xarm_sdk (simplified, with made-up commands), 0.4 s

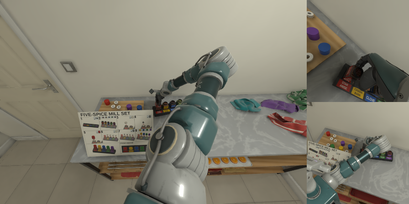R 243 -659 103, 0 15 -99, 55 -83 -13, 39, tips 15 19 124, 23 73 125, 6 73 125, -10 43 56, -22 42 51. Base. Head -70 45. Camera 78 -85 708, 24 -66 -71, -94 -34 0
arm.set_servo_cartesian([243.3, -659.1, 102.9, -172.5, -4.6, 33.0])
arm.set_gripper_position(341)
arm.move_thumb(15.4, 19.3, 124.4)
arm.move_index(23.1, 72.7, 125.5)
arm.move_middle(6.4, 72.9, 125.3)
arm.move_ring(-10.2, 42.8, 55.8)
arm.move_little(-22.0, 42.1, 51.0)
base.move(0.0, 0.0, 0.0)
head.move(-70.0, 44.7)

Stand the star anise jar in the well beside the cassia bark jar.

arm.set_servo_cartesian([241.6, -666.2, 100.8, -172.6, -4.6, 33.0])
arm.set_gripper_position(211)
arm.move_thumb(17.0, 40.8, 118.8)
arm.move_index(22.8, 61.3, 123.4)
arm.move_middle(5.5, 61.6, 121.9)
arm.move_ring(-10.6, 42.4, 55.6)
arm.move_little(-21.4, 41.7, 51.5)
base.move(0.1, 0.1, 0.0)
head.move(-69.9, 44.7)
